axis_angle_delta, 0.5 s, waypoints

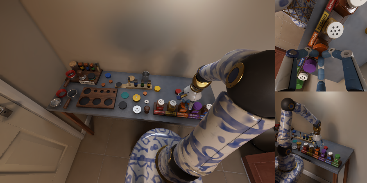R 377 -90 933, 1 0 -100, 100 0 1, 8, tips 0 -16 133, 9 5 133, -9 5 133. Base. Camera 12 159 1519, 58 7 -81, 11 -99 0

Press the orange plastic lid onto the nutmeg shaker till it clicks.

position: 0.1 0.0 -1.7; gripper: 0.0; thumb: 0.0 0.9 -0.1; index: -0.5 -0.3 -0.1; middle: 0.5 -0.3 -0.1
base: 0.0 0.0 0.0
